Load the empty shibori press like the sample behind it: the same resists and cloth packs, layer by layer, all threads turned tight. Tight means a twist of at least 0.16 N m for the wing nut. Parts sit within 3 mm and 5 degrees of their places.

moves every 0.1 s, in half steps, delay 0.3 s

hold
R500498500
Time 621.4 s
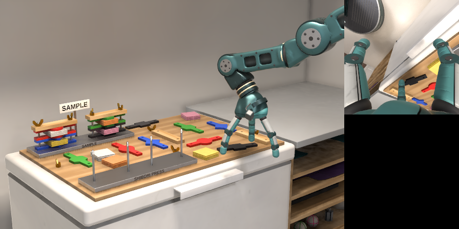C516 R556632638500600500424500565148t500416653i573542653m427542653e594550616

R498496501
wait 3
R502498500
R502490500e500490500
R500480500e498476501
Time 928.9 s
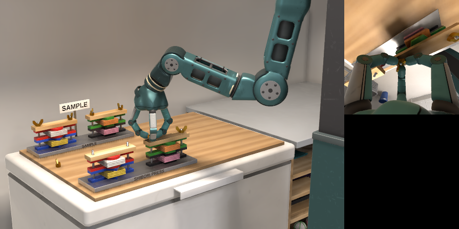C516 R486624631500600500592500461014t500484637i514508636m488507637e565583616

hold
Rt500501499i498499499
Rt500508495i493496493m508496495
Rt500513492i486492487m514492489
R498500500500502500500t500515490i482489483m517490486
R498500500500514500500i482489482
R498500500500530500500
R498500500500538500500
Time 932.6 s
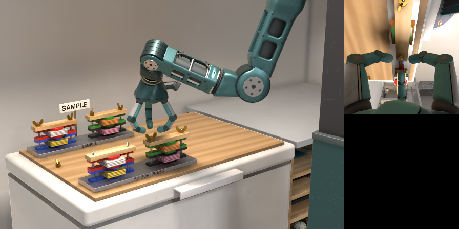C516 R485617632498600500515501401045t500469638i524514637m472516636e552580614

R487490554506554528500m502499500
R486488560507558530500
R487488563506560534500
R486488560504558536500
R487488554501554537500
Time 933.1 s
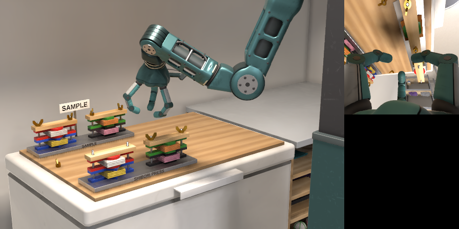C516 R482608644479597509474504403046t500469637i527516637m472516637e549579617

R485490548497552538500
R484492541493550539500
R481494535486546540500
R479496526480544540500
R477500517474542541500
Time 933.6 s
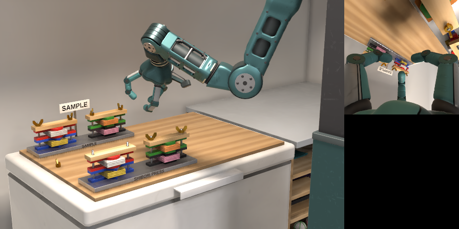C516 R477604659457587526432488428046t500469637i527516637m472516637e549579620

R475502510470542540500
R475502500465540537500
R475502492459538535500
R477500486453538534500
R478500480449538533500
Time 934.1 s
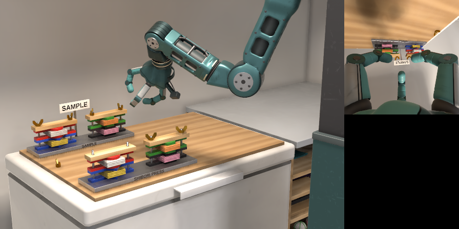C516 R471604664441575529421453461046t500469637i527516637m472516637e550579623

R481496477446538528500
R486494474443538523500
R490490475440538519500
R493490476441536517500
R499488477442536511500
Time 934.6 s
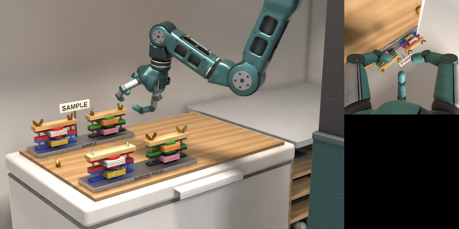C516 R465603659428566522437425521046t500469637i527516637m472516637e551578626

R505488481441536505500
R511490488445538499500
R516492494448538496500
R523496499451540490500
R529500507454540485500
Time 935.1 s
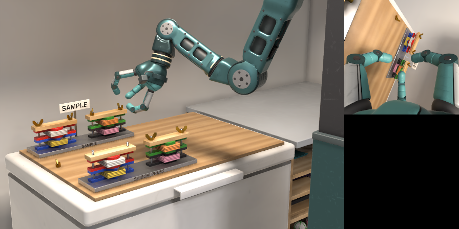C516 R464601653427567513459442570046t500469637i527516637m472516637e552578629

R536506515460542480500
R540510522464544477500
R547514528468546472500
R552518531471548468500
R558520534474550463500
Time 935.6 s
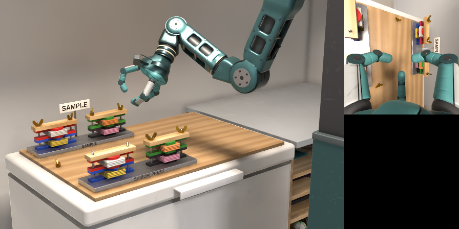C516 R471601654438578507487482598046t500469637i527516637m472516637e554578632

R563524536476552461500
R567524537481552460500
R566528532485550461500
R558544526487544466500
R549566520490538471500
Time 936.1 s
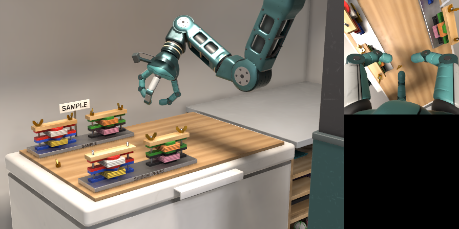C516 R488606663471595505535506594046t500469637i527516637m472516637e556578636

R536590513492528480500
R524604510495518486500
R515602506498510491500
R506586501
R500556500
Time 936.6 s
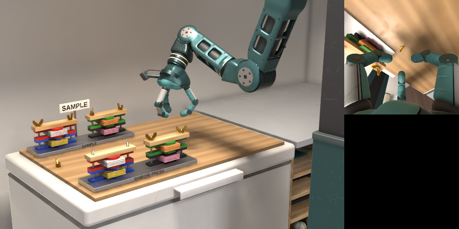C516 R501620668496600501564502577046t500469637i527516637m472516637e558579635

R500528500
R500510500
hold
hold
hold
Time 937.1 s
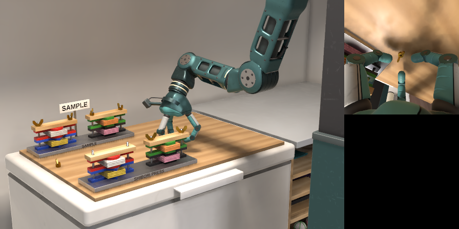C516 R503639669500600500567500574046t500469637i527516637m472516637e560579634

R500502500500502500500t500503500i495497500m505497500
R500506500
R500510500
R498512500t500502499i499499499m501499499
R498512500t500505498i495497497m505497497
R500510500t500500499i499499499m501499499
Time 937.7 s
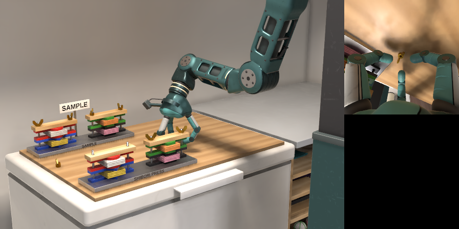C516 R503641669500600500568500574039t500472637i523513637m476514637e560580634

R500512500t500502499i495497498m504497498
R500512500t500500501i501501501m499501501
R500512500t500501500i499499500m501499500
R500512500t500500502i503502502m498501502
R500512500t500500501i502501501
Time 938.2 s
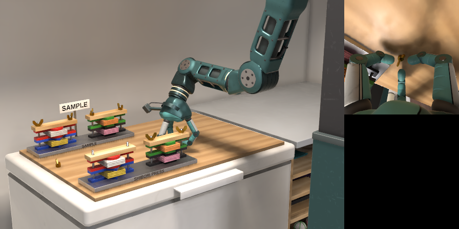C516 R503643669500600500568500574032t500474635i520512635m480512635e560579634

R500510500
R500508500
hold
hold
R500500500
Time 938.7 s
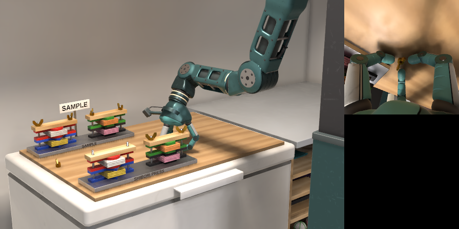C516 R503647669500600500568500574033t500475637i521512636m479512636e560579634

hold
Rt500506500i496498500m504497500
hold
R500502500i496498500m504497500
Rt500504500i496498500m505497500
Rt500503500i496498500
Rt500503500i496498500m505497500
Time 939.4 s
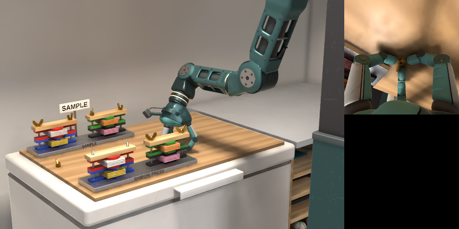C516 R503647669500600500568500574024t500480637i518510636m482510637e559579634

Rt500504500i496498500m505497500
Rt500504500i496498500m505497500
Rt500499500i496498500m502499500
Ri495497500m500500499
R500500500
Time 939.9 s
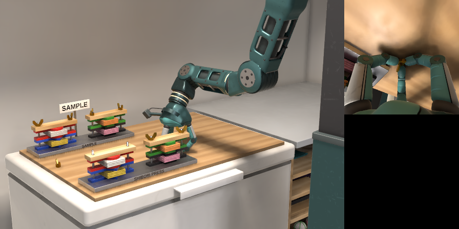C516 R503647669500600500568500574014t500484637i514508636m488507637e559579635

Rt500503498i497498498m504498498
Rt500509495i492495493m510494493
Rt500511493i490494490m513492490
Rt500510494m512493491
hold
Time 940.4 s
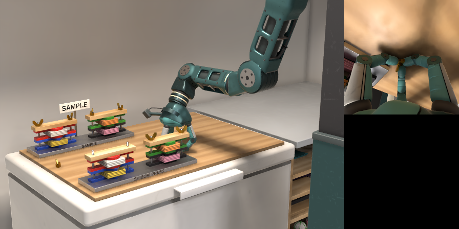C516 R503647669500600500568500574010t500484636i510506636m490506636e559579635

hold
Ri490494491m513492490
Rt500511493i489493491
Rm513492489
Rm514491489
Ri489493490m514491488
Ri488493490m514491488
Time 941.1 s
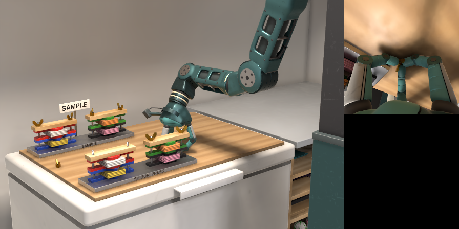C516 R503647669500600500568500574009t500484636i509505636m490506636e559579635

Rt500512492i488492489m514491487
Ri488492489m515490487
Ri488492489m515490487
Ri487492489m515490487
Rt500513491i487492488m515490486
Ri487491488m516489486
Ri487491488m516489485
Ri487491488m516489485
R498494500i487491488m516489485
R498478500i487491488m516489485
R492448498501494504500i487491488m516489485
R484412496504488509500i487491488m516489485
R471382491506480516500i487491488m516489485
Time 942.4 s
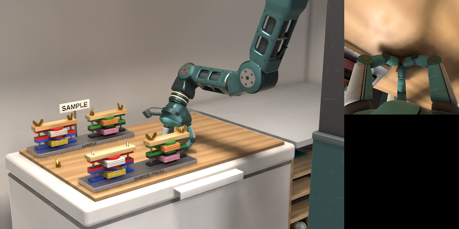C516 R502646669500600500568500574009t500484636i509505636m490506636e560579634

R459370484507472522500i487491488m516489485
R444374476510462529500i487491488m516489485
R433388472514454536500i487491488m516488485
R426414464517448539500i487491488m516488485
R424446457519444542500i487491488m516488485
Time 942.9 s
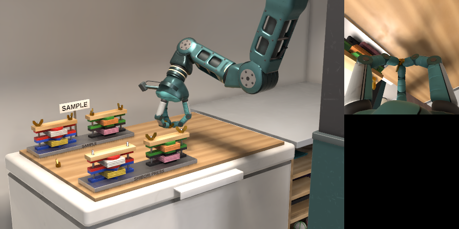C516 R495620666486599504554504584009t500484636i509505636m490506636e558579634

R426466456521442542500i487491488m516488485
R434474456523444540500i487491488m516488485
R442478457529446536500i487491488m516488484
R450484461531448532500i487491488m516488484
R456490467534450529500i487491488m516488484
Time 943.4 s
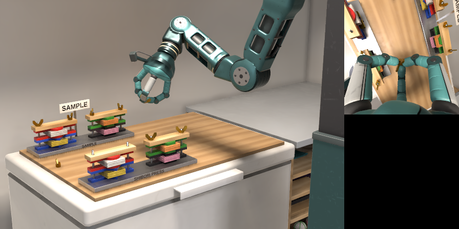C516 R477603657453588505512501599009t500484636i509505636m490506636e554578634

R461494472537454525500i487491488m516488484
R466498478542454520500i487491488m516488484
R473504485548456515500i487491488m516488484
R477508493551456512500i487490488m516488484
R482512498553458509500i488490488m516488484
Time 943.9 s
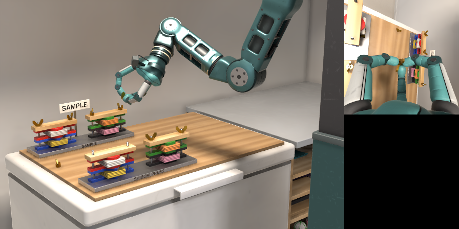C516 R463599648429570500470470590009t500484636i509505636m490506636e551578631

R489516504557458503500i488490488m516487484
R496518507558456497500i488490489m516487484
R500516508560456492500i488490489m516487484
R505516512559456487500i488490489m516487484
R511516513558454483500i488490489m516487484
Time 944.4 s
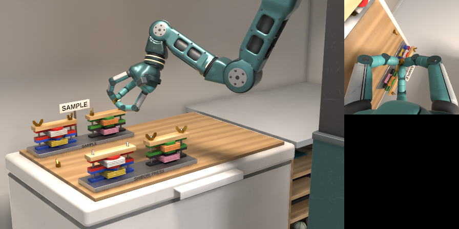C516 R457602646422563501444430543009t500484636i509505636m490506636e548577628

R515514514557454478500i488490489m516487484
R519512509554454474500i488490489m516487484
R521508505548454470500i488490489m516487484
R523506499544454469500i488490489m515487484
R524506493538452468500i488490489m515487484
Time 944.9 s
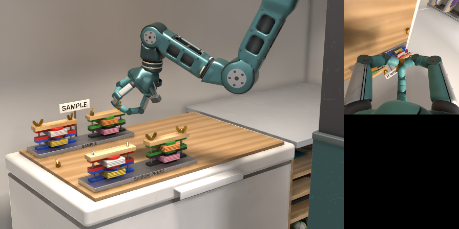C516 R459605649429571505430431484009t500484637i509505636m490506636e546577625

R526506486533450465500i488490489m515487484
R524504479529448466500i488490489m515487484
R520504470524446467500i488490489m515487484
R515504464520442468500i488490489m515487484
R510502459516436469500i488490489m515487484
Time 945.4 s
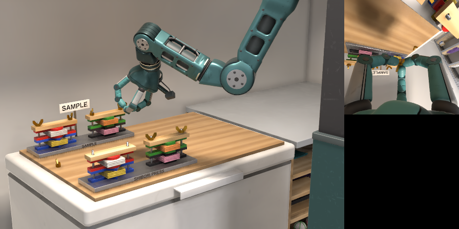C516 R466608648449586507434467433009t500484637i509505636m490506636e544576621

R505502454513434470500i488490489m515487484
R504504448511430472500i488490490m515487484
R501504443506428473500i489490490m515487484
R499504442506426475500i489490489m515487483
R496504446505428479500i489490489m515487484
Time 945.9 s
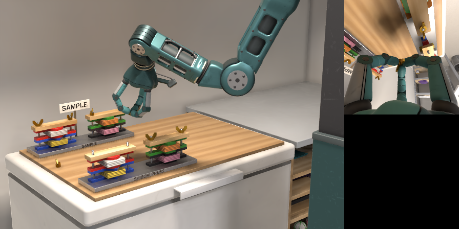C516 R470609637475597502481497402009t500484637i509505636m490506636e543576615

R497504450504434482500i489490489m515487483
R496502458505444489500i489490489m515487483
R495502468504456493500i489490489m515487483
R497506479503468495500i489490489m515486483
R496520489501480496500t500514490i489490489m515486483
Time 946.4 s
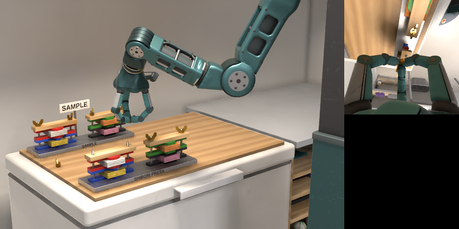C516 R470610623496600498543500410009t500484637i509505636m490506636e542576612

R499542494500490498500i489490489m515486483
R500548498500496500500i489490489m515486483
R500538498t500513491i489490490m515486484
R500520500i489490489m515486483
R500508500i489490489m515486483
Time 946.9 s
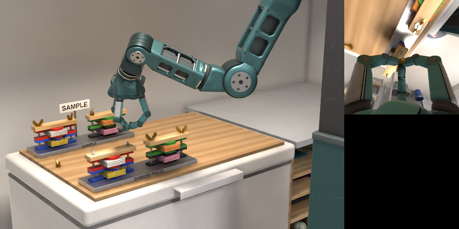C516 R470616619500600500561500421009t500484637i509505636m490506636e544577611

Rt500514490i489490489m515486483
Ri489490489m515486483
Rt500514491i489490490m515486484
Rt500513491i489490490m515486483
Ri489490490m515486483
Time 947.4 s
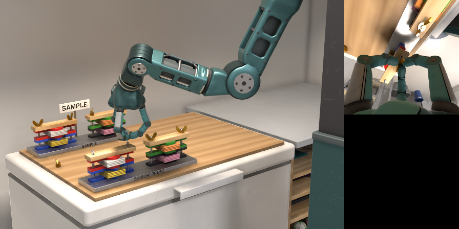C516 R470620619500600500561500421009t500484637i509505636m490506636e545577611

Ri489490490m515486483
Ri489490490m515486483
Ri490490490m515486483
R500502500i490490490m515486483
R502504500501504504500i490490490m515486483
R502508500503506505500i490490490m515486483
R500510500i490490490m515486483
R500510500i490490490m515486483
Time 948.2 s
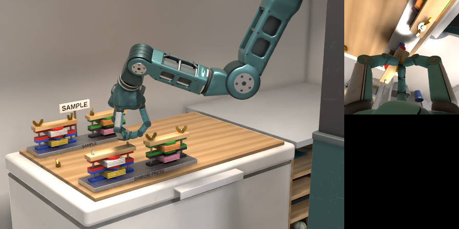C516 R470620619500600500561500421009t500484637i509505636m490506636e545577611

R500510500i490490490m515486483
R500510500i490490490m515486483
R500508500i490490490m515486483
R500506500i490490490m515486483
R500504500i490490490m515486483
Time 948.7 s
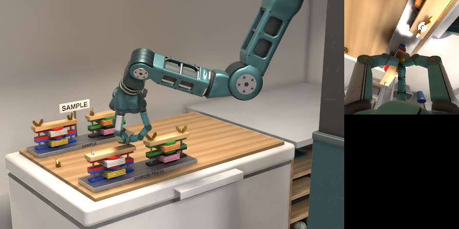C516 R470622619498600501559502420009t500484637i509505636m490506636e546577611

Ri490490490m515486483
Ri490490490m515486483
Ri490490490m515486483
R500504500500512500500i490490490m515486483
R498504500500540500500i490490490m515486483
R498504500500564500500i490490490m515485483
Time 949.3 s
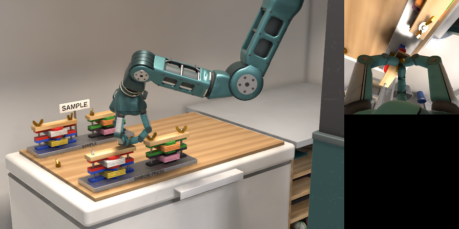C516 R470623619497600501559503420009t500484637i509505636m490506636e546578611

R498504500500572500500i490490490m515485483
R498504501500560500500i490490491m515485483
R498504501500532498500i490490491m515485483
Ri490490491m515485483
R500504502500502500500i490490491m515485483
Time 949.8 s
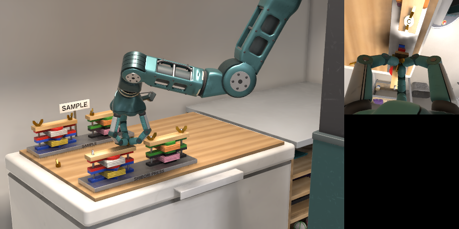C516 R470624619497600502525503403009t500484637i509505636m490506636e540575609

Ri491490491m515485483
Ri491490491m515485483
Rt500507495i495494495m509492491
R500502502t500501500i499499500m501499500
Rt500499500i501500500m499500500
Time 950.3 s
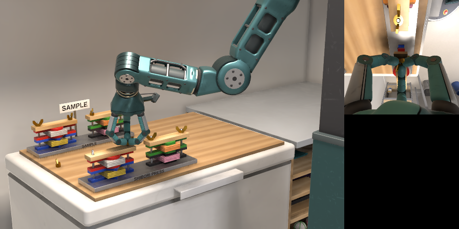C516 R469624618498600503512503401009t500484636i510505636m490506636e538573608

R500500502t500498500i502501500m498501500
R500492502499500498500t500497500i502501500m498501500
R500478502495500497500t500497500i503502500m497502500
R498472500495480497500t500493500i509505500m491505500
R501482496497438497500t500489500i513507500m485509499
R508492492499402498500t500491501m488507500
R513496489500388500500t500496500i507504500m494504500
R514496483500386502500
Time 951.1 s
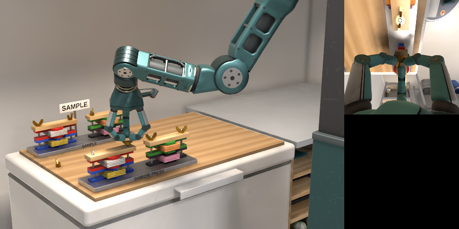C516 R469620619499600500516500401019t500479637i514508636m486508636e537573609

R518500476500386502500
R515510479500408502500
R509526490500452500500
R499530506500496500500
R491518520500532500500
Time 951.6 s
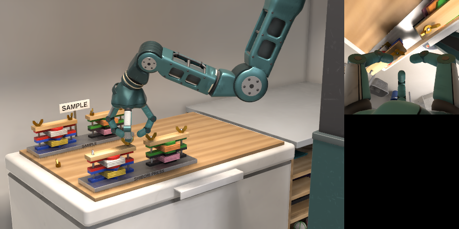C516 R472619614500600500590499457041t500471637i525514636m475515636e551579612

R491504529500554500500
R500500527500560500500
R508500516502560500500t500499500
R517500506502560499500
R520500494500562500500
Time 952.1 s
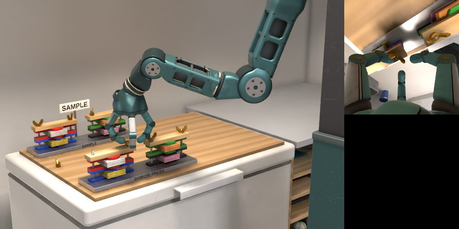C516 R472623617500600500588500453041t500472637i525514636m475515636e552580612

R519500482500560500500
R515494481500540500500
R512478493500500500500t500502499
R506470499500458500500
R495472495500426500500t500503498
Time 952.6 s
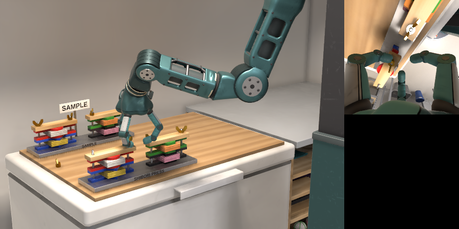C516 R475623617500600500555500417042t500469637i525514636m475515636e549579610

R487484487500408500500
R483500486500402500500
R484516488500422500500t500500501
R489530495500458500500
R494530507500498502500
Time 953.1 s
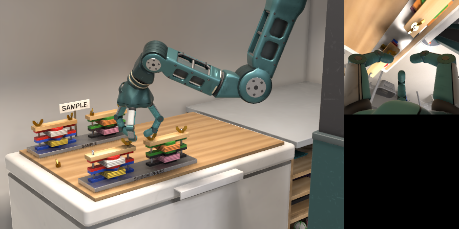C516 R476618615500600500583500444041t500472636i525514636m475515636e553580611

R493518523500532502500
R491504529500554500500
R500500527500560500500
R508500516500560500500t500499500
R517502506500560500500
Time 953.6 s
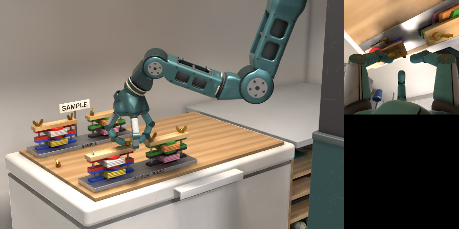C516 R472623616500600500593500463041t500472636i525514636m475515636e552580613

R520500494500562500500
R519500482500562498500
R515492481500540498500
R512478493500498500500t500502499
R506470499500458500500
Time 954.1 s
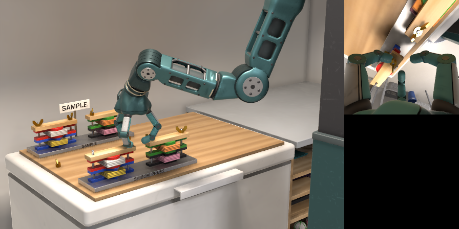C516 R474624618500600500564500423042t500470637i525514636m475515636e550579611

R495472495500426500500
R487484487500408500500t500503498
R483500486500404500500t500501499
R484516488500422502500t500500501
R489528495500458502500t500500501
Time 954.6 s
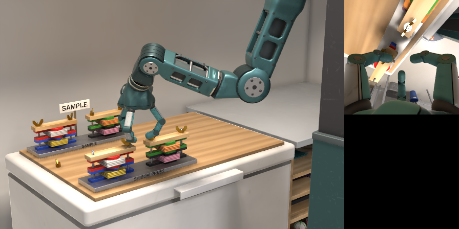C516 R476619615501600500572499431042t500470637i525514636m475515636e552580611

R494530507500498502500
R493518523500532500500
R491506529500552500500
R498500526500560500500
R508500516500562500500t500499500
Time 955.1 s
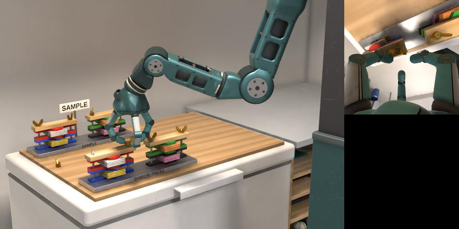C516 R473623613500600500597500475041t500471637i525514636m475515636e554580613

R519500507500562500500
R522500493502560500500
R519500482502560500500
R513492480500540500500
R512478493500500498500
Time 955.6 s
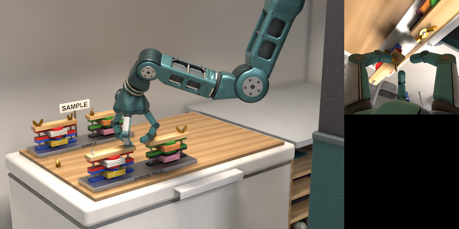C516 R473623618500600499572500431042t500470637i525514636m475515636e551579612

R506470501500458498500
R495472495500426500500t500503499
R487484487498408500500
R483500484500404500500
R484516488500422502500t500499500
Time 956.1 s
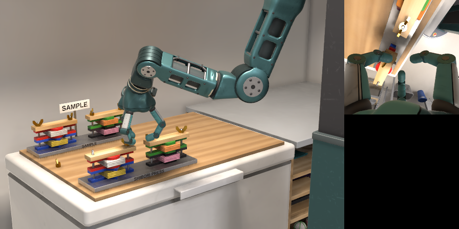C516 R477619616501600500566500425042t500470637i525514636m475515636e552580611

R491530496500458502500t500499500
R494530509500498500500
R491518522500532500500
R491504529500552502500
R500500527500560500500
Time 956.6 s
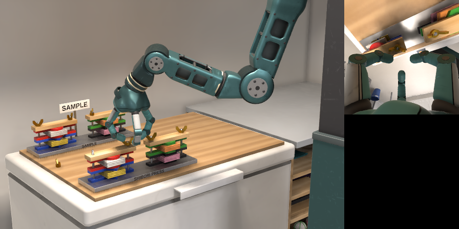C516 R473621613500600500597500477041t500471636i525514636m475515636e554580613

R508500516500562500500
R517502506500562500500
R520502492500560500500
R519500482500560498500t500501500
R515492481502540499500
